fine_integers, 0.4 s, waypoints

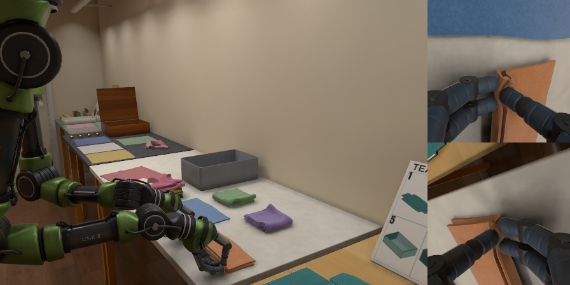R 466 -263 29, 51 0 -86, -83 24 -50, 0, tips 0 -9 142, 12 8 144, -12 7 144. L 467 -46 30, 51 0 -86, 86 0 51, 1, tips 0 10 143, 12 -8 144, -12 -8 144. Base. Camera 54 -1006 538, 47 86 -21, 88 -48 -3
46629,-26275,2888,-16541,21090,-4569,0,0,-863,14233,1151,755,14416,-1152,712,14435,46657,-4587,2994,19226,19182,5273,58,0,961,14262,1151,-831,14375,-1152,-783,14382,0,0,0

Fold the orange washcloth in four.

46358,-26355,3088,-16585,21224,-4410,921,0,-1777,14565,1152,1683,14643,-1151,1634,14661,46210,-4570,2994,19255,19179,5266,948,0,1779,14475,1152,-1638,14581,-1151,-1696,14598,48,-2,0
